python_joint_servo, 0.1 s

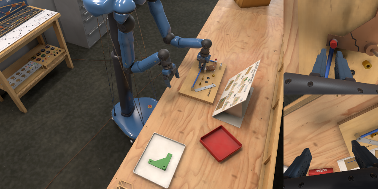R joints 0 -7 140 0 -112 18, 411 -215 168, 35 0 -93, 28 95 10, 94. L joints -11 21 87 0 -108 -82, 550 120 68, 0 0 -100, 100 -5 0, 23. Torso joints 838. Base. Camera 689 -1324 1286, -29 61 -74, 92 39 -3
right.servo_j([-0.004, -0.116, 2.439, -0.004, -1.961, 0.307])
right.gripper.move(0.094)
left.servo_j([-0.198, 0.372, 1.518, 0.002, -1.888, -1.425])
left.gripper.move(0.023)
torso.move(0.838)
base.move(0.000, 0.000, 0.000)

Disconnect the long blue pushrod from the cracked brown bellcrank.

right.servo_j([-0.003, -0.116, 2.439, -0.004, -1.960, 0.306])
left.servo_j([-0.200, 0.364, 1.498, 0.003, -1.859, -1.424])
